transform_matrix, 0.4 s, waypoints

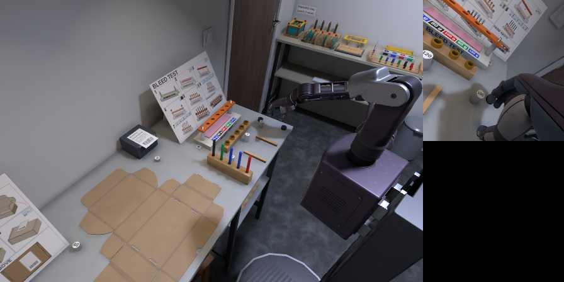R 493 -317 97, 1 0 -100, 100 7 1, 36, tips 13 15 104, 20 64 105, 5 63 105, -8 34 55, -18 33 50. Base. Camera -31 564 843, 54 -49 -69, -65 -76 3
matrix: -0.069 0.998 0.008 0.493 0.998 0.069 0.001 -0.317 0.000 0.008 -1.000 0.097; gripper: 0.036; thumb: 0.013 0.015 0.104; index: 0.020 0.064 0.105; middle: 0.005 0.063 0.105; ring: -0.008 0.034 0.055; little: -0.018 0.033 0.050
base: 0.000 0.000 0.000

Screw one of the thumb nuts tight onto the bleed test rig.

matrix: -0.022 1.000 0.000 0.447 1.000 0.022 -0.005 -0.368 -0.005 0.000 -1.000 0.082; index: 0.020 0.064 0.106; middle: 0.005 0.064 0.106
